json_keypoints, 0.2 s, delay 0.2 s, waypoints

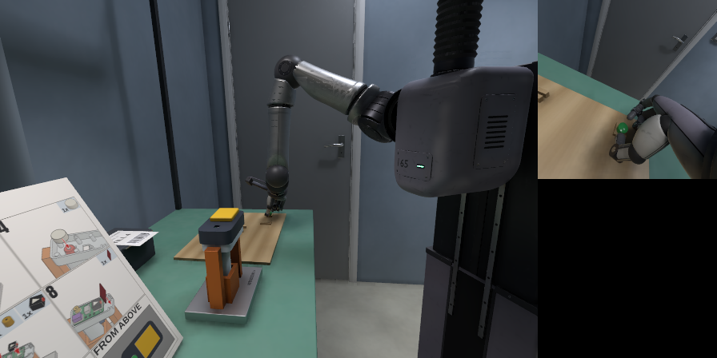R 304 -439 16, 27 -21 -94, -60 -80 0, 16, tips 14 19 91, 14 60 91, 5 36 63, -8 34 56. Base. Camera 499 407 329, -22 -95 -21, -97 23 -4
{"arm": {"points": [271.2, -413.9, 128.3, 315.2, -424.1, 15.7, 293.2, -453.1, 15.6], "thumb": [13.8, 19.0, 90.7], "index": [13.9, 59.5, 91.4], "middle": [5.1, 36.4, 62.8], "ring": [-8.3, 33.9, 56.0]}, "base": [0.0, 0.0, 0.000]}

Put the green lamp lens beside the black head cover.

{"arm": {"points": [273.0, -414.1, 124.2, 316.0, -426.2, 11.7, 296.3, -451.9, 11.6], "thumb": [14.8, 22.9, 90.7], "index": [14.9, 55.6, 91.4], "middle": [5.1, 36.4, 63.0], "ring": [-8.3, 33.7, 55.5]}, "base": [-0.1, 0.0, 0.001]}
